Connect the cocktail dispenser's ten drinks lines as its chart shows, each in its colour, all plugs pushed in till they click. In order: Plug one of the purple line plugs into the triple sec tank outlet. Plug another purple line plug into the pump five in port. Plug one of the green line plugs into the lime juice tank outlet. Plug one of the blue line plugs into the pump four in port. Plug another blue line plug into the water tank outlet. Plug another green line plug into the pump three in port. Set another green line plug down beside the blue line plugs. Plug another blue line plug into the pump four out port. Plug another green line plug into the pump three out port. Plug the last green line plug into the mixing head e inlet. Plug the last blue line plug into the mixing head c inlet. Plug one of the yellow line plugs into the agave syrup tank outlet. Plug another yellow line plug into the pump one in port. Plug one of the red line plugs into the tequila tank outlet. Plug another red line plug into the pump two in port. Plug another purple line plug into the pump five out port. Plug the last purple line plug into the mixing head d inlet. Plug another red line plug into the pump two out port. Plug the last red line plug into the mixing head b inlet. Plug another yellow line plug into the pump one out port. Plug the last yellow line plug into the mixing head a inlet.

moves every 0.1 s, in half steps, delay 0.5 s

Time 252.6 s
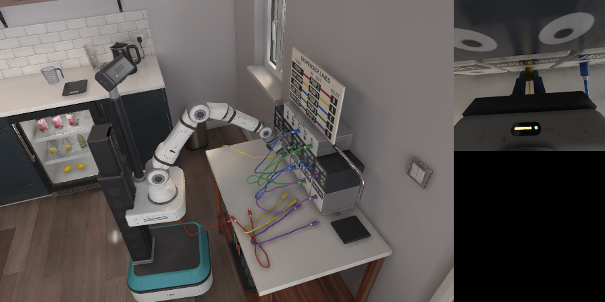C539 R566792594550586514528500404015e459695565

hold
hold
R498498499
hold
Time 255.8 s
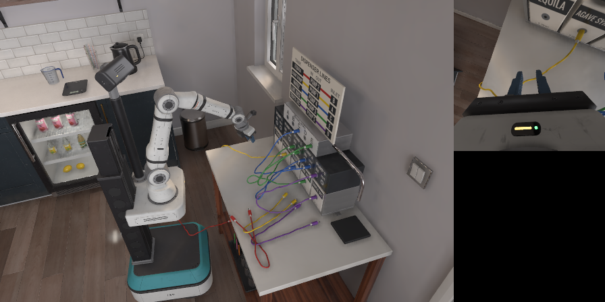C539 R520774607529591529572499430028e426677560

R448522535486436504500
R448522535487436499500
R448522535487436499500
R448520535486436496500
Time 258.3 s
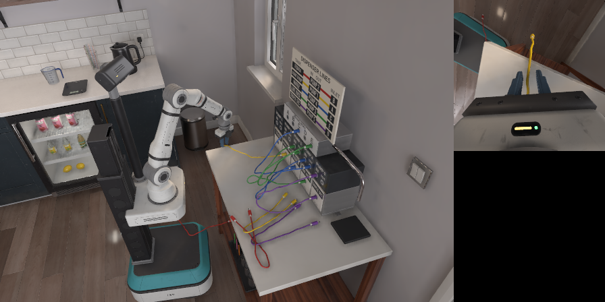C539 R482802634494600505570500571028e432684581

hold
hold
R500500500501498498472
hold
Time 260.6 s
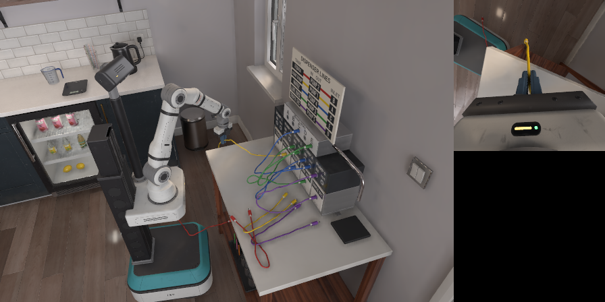C539 R481796637495600506571500571005e430683580

R521420484509536505500
R523440481507538504500
R525456477505540503500
R526472476505540503500
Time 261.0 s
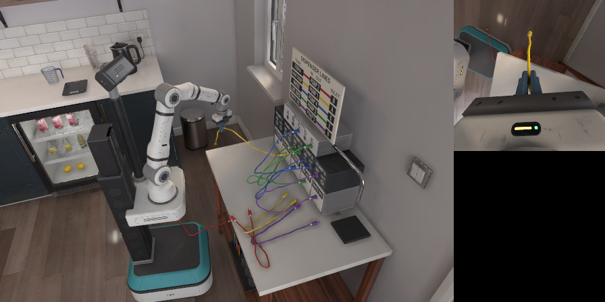C539 R480776640493599508576500564005e424680575

R525480473503540502500
R523488472502540501500
R524494470503540499500
R526498471501540498500
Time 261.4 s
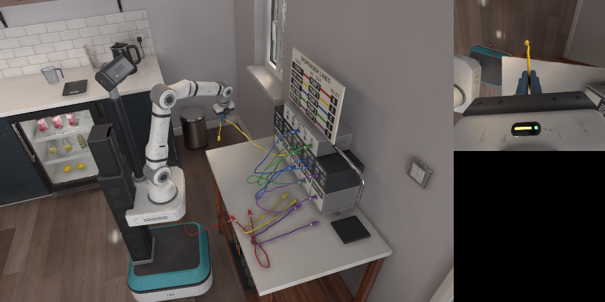C539 R484760637493598516590500545005e421678569

R526498471501540498500
R526500471500540500500
R524502470502540501500
R525502468502540501500
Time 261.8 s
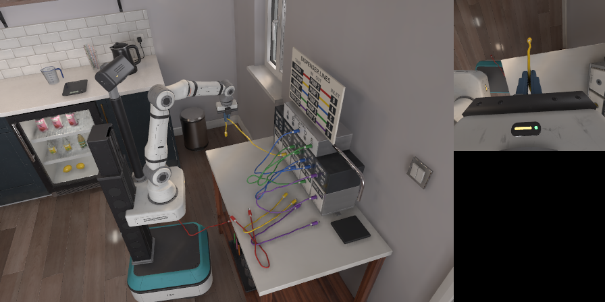C539 R489755631496598520598500518005e419677565

R524502470501540498500
R525502468501540498500
R524502470501540498500
R525500468500540500500
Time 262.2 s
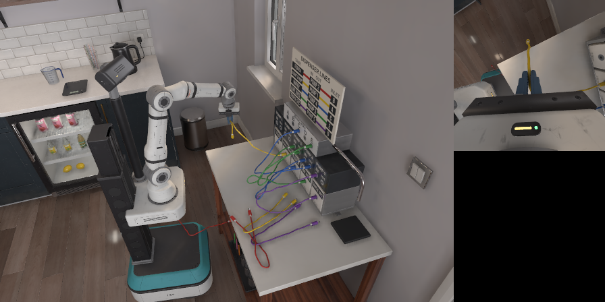C539 R494755625502598522600500490005e418676562

R525500468500540500500
R525502468501540498500
R525502468501540498500
R525502468501538498500
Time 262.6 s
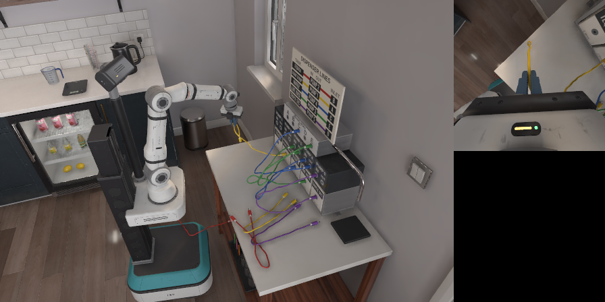C539 R499756619508597521593500463005e417675560

R525502468500538500500
R522502469500540500500
R522502469499538497500
R519500474499532497500
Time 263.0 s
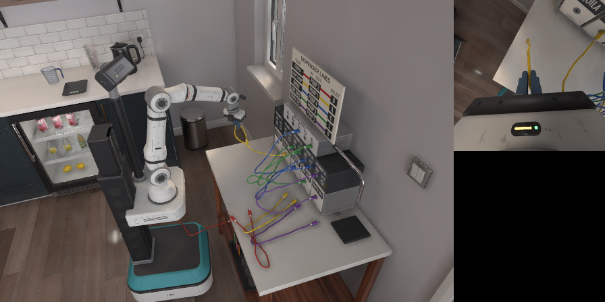C539 R504756613514597519579500439005e417675559

R516500479500524500500
R509500489500514500500
hold
hold
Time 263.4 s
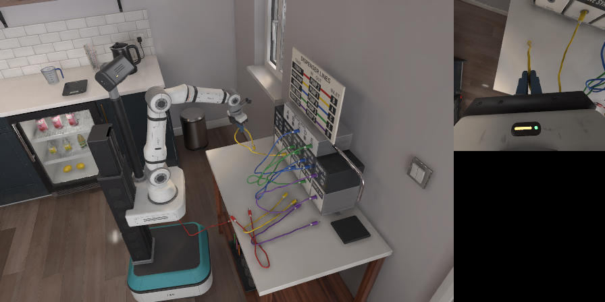C539 R509757606519597515560501420005e418675558

hold
hold
hold
hold
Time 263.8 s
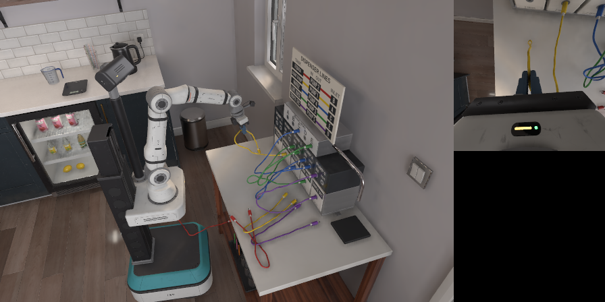C539 R513757602522597511544500410005e418675558

hold
hold
hold
hold
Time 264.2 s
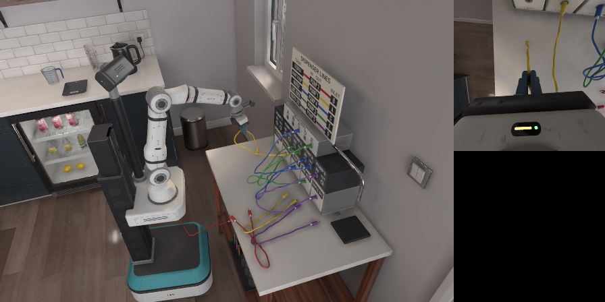C539 R513757602522597511544500410005e418675558

hold
hold
R500500500500502500500
hold
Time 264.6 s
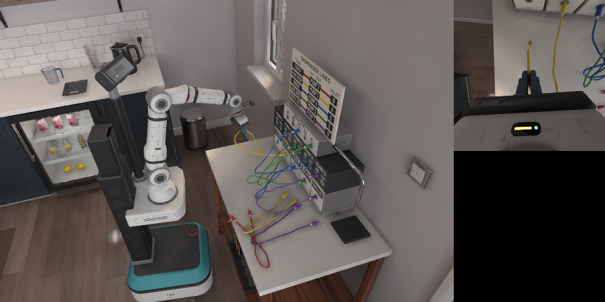C539 R512757602522597511544500410005e418675558

hold
hold
hold
hold
